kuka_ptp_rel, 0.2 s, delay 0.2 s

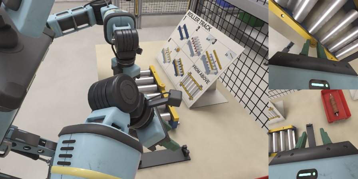R joints 120 50 -66 124 -117 91 62, 555 -205 175, 64 7 -76, 11 -99 0, 46. L joints 134 30 -92 110 -80 91 116, 462 97 81, -1 1 -100, 59 -81 -1, 24. Torso joints 298. Base. Camera 425 -473 564, 10 76 -65, 99 -10 4

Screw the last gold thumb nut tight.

R: PTP_REL {A1 -0.11, A2 0.01, A3 -0.06, A4 0.02, A5 -0.09, A6 -0.07, A7 0.03}
L: PTP_REL {A1 -0.95, A2 -0.01, A3 0.92, A4 0.00, A5 -0.58, A6 0.70, A7 -21.85}
L: GRIP(14.8)
SET_torso({t1 0.8})
